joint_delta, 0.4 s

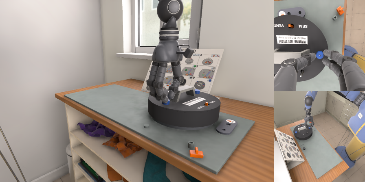R joints 116 43 -123 115 -69 10 -32, 696 -259 110, 1 0 -100, -98 -19 -1, 22, tips 0 -23 177, 15 22 178, -15 21 178. Torso joints 717. Base. Camera 362 -701 278, 43 86 -27, 89 -45 -1

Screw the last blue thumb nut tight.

R518486471500520510064501t500500500i500499501m500500500 T501 B500500500
